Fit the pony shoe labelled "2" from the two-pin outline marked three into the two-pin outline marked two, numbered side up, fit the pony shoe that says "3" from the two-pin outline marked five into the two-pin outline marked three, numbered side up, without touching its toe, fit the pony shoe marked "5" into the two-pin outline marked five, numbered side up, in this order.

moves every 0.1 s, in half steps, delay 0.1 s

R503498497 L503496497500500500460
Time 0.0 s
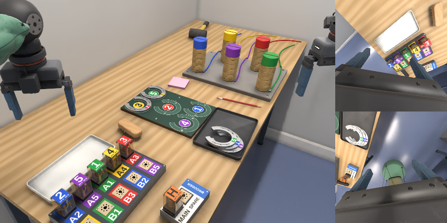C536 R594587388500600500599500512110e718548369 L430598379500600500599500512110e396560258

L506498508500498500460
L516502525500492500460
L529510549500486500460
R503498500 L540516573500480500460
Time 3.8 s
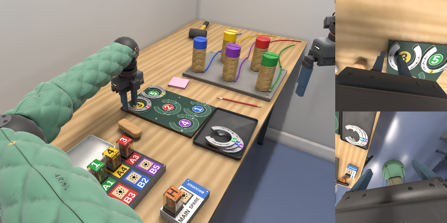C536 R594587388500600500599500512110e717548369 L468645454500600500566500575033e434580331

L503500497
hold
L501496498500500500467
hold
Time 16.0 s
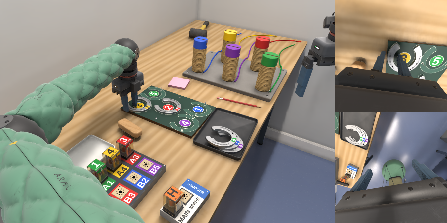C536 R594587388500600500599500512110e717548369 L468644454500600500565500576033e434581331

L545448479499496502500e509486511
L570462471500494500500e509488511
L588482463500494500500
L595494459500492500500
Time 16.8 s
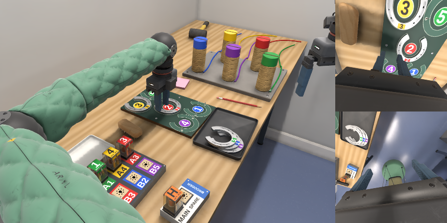C536 R594587388500600500599500512110e717548369 L499636441500600501558500582033e434579331

L601494458500492500500e530512526
L599498460500492500500e533512529
L595498461500492500500
L599496460498492499500
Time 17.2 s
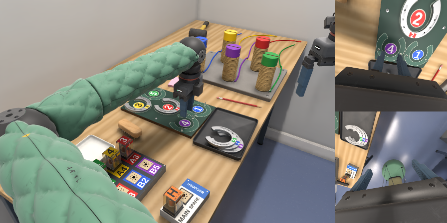C536 R594587388500600500599500512110e717548369 L520636433500600501553500585033e438580335

L595496459498492499500
L596498457500494500500
L586502463500494500500e542512531
L568508472
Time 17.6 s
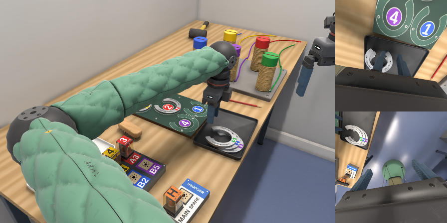C536 R594587388500600500599500512110e717548369 L541636424500600500549500587033e444582340

L541512480500496500500
L521510489
hold
hold
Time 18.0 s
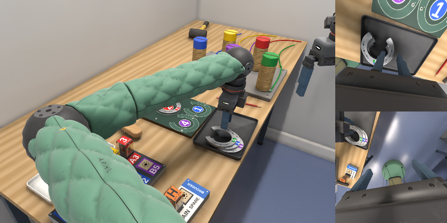C536 R594587388500600500599500512110e717548369 L549639421499600500547500589033e449584344

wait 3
L497498497
L494498498
hold
hold
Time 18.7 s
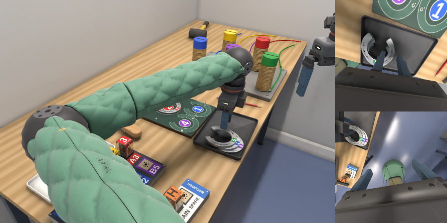C536 R594587388500600500599500512110e717548369 L548639421500600500547500589033e449584343

hold
L501510498
L501522498
L501526498500502500500
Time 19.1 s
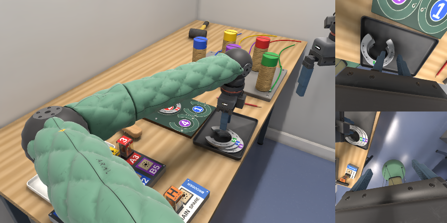C536 R594587388500600500599500512110e717548369 L548641421500600500547500588033e449584343

L498520499
L500512497
hold
hold
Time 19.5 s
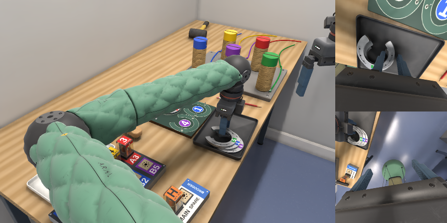C536 R594587388500600500599500512110e717548369 L548645421500600500547500588033e449587343

L500496497500500500467
hold
hold
hold
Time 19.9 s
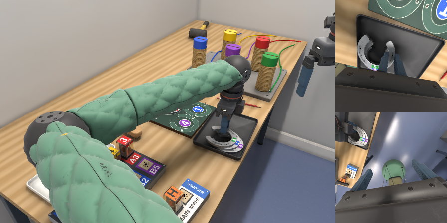C536 R594587388500600500599500512110e717548369 L548645421500600500547500588017e449587343

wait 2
L498486499
L497474500
L487462515
L474462533e506482508
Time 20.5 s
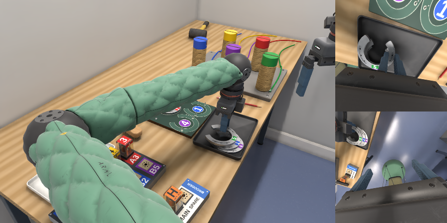C536 R594587388500600500599500512110e717548369 L548642421500600500547500588016e449586343

L454470555500502500500e508482509
L441484573500504500500e512490511
L433494582e518492516
L430496585501504498500
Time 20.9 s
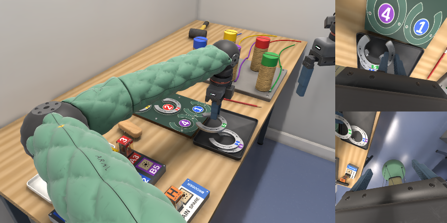C536 R594587388500600500599500512110e717548369 L540637432500600500549500587016e449582344

L432496584
L433494582502504501500
L434494581
L434496581502504501500e546492533
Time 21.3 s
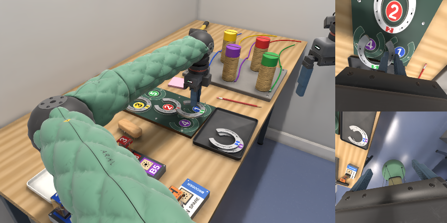C536 R594587388500600500599500512110e717548369 L525637451501600499551500586016e452580347

L433498582e553490536
L433494585502504501500
L432494584
L433496582502504501500
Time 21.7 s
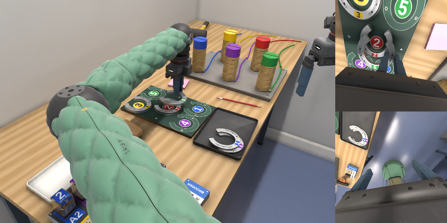C536 R594587388500600500599500512110e717548369 L510637469500600499553500585016e460578352

L437500578
L442506572502504501500
L459514549
L479520524
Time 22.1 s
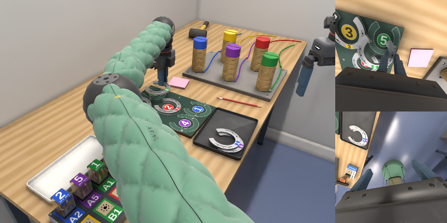C536 R594587388500600500599500512110e717548369 L496638487501600499555500583016e476576361

L489512506
L497502497
hold
hold
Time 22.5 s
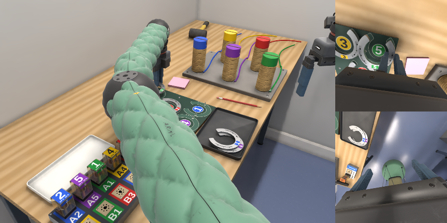C536 R594587388500600500599500512110e717548369 L493641490500600500555500583016e482576363

L501500496
L503504497
L501508496
L500508494
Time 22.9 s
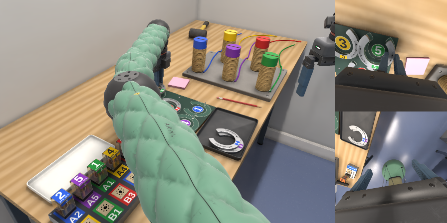C536 R594587388500600500599500512110e718548369 L494642491500600500555500583016e483577363

L500508494
L502510494
L502512494
L502512494
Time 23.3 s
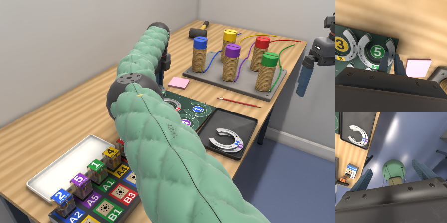C536 R594587388500600500599500512110e717548369 L493645491500600499555501583016e484578364

hold
hold
L500498494501500498517
hold
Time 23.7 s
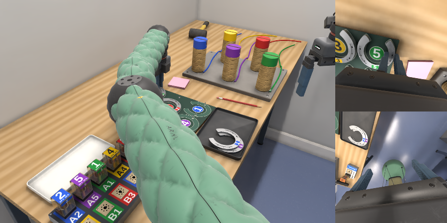C536 R594587388500600500599500512110e717548369 L493647491500600500555500583016e484579363

hold
hold
L501492493
L501476493
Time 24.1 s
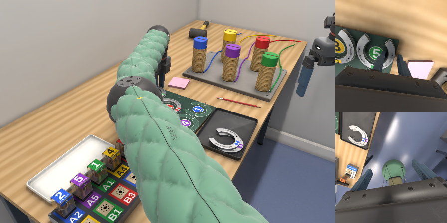C536 R594587388500600500599500512110e718548369 L493647491500600500555500583033e483579363

L500458494e539480519
L498438496e535470515
L498422496e534466516
L501410496e537462519
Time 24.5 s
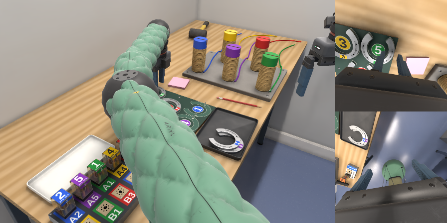C536 R594587388500600500599500512110e717548369 L493640491500600500555500583033e481575363

L501410496
L501426496
L500450494
L500474494
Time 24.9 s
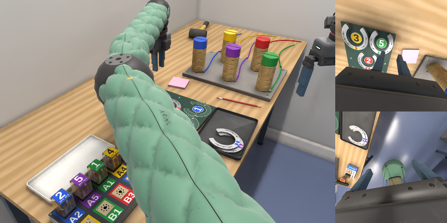C536 R594587388500600500599500512110e717548369 L494622491500600500555500583033e479567363

hold
hold
hold
hold
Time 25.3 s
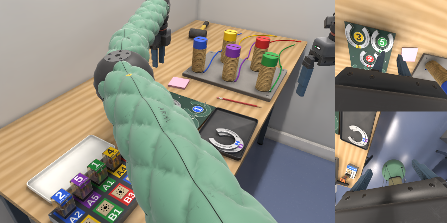C536 R594587388500600500599500512110e717548369 L493619491500600500555500583033e479565363

hold
hold
L501496496
hold
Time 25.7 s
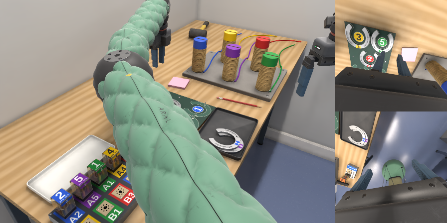C536 R594587388500600500599500512110e717548369 L493619491500600500555500583033e479565363

hold
hold
hold
hold
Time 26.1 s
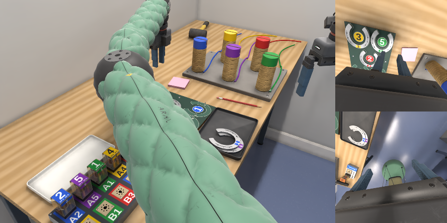C536 R594587388500600500599500512110e717548369 L494619491500600500555500583033e479565363

done
